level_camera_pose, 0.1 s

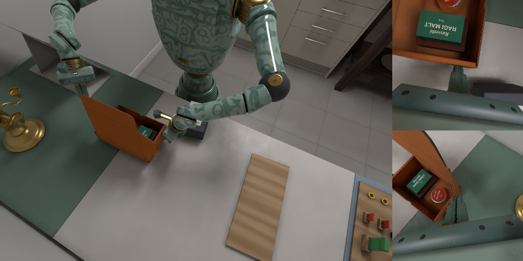R -411 614 454, 11 80 -59, -92 -14 -36, 2. L -119 749 383, -45 89 13, 46 10 88, 0. Base. Camera 803, 1 88 47, 100 -1 0
R397653364511580441408486464002 L470687346455589513546510588000 B500500500

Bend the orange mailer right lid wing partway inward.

R398655363511581442408487464000 L473681344455588513546510588000
